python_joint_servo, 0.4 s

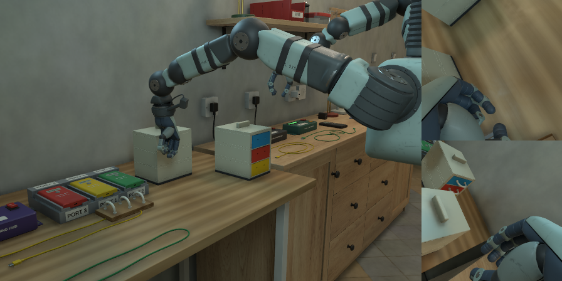R joints 161 31 29 119 24 -5 -31, 509 -148 262, 15 5 -99, 91 39 15, 19, tips 13 23 104, 18 55 105, 3 55 105, -10 55 102. L joints 119 9 4 56 9 -62 -88, 598 293 116, -15 53 -83, -22 80 55, 8, tips 15 -24 90, 15 -53 92, 5 -37 62, -8 -34 56. Torso joints 678. Base. Camera -169 980 399, 64 -73 -23, -75 -66 0
right.servo_j([2.808, 0.541, 0.501, 2.082, 0.416, -0.083, -0.539])
right.gripper.move(0.019)
right.move_thumb(0.013, 0.023, 0.104)
right.move_index(0.018, 0.055, 0.105)
right.move_middle(0.003, 0.055, 0.105)
right.move_ring(-0.010, 0.055, 0.102)
left.servo_j([2.079, 0.155, 0.064, 0.983, 0.148, -1.081, -1.531])
left.gripper.move(0.008)
left.move_thumb(0.015, -0.024, 0.090)
left.move_index(0.015, -0.053, 0.092)
left.move_middle(0.005, -0.037, 0.062)
left.move_ring(-0.008, -0.034, 0.056)
torso.move(0.678)
base.move(0.000, 0.000, 0.000)

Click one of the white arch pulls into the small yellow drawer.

right.move_index(0.018, 0.056, 0.105)
right.move_middle(0.003, 0.054, 0.105)
right.move_ring(-0.011, 0.055, 0.102)
left.servo_j([1.947, 0.161, -0.134, 0.873, 0.017, -1.062, -1.772])
left.gripper.move(0.007)
left.move_thumb(0.015, -0.025, 0.090)
left.move_middle(0.005, -0.037, 0.063)
left.move_ring(-0.009, -0.034, 0.055)
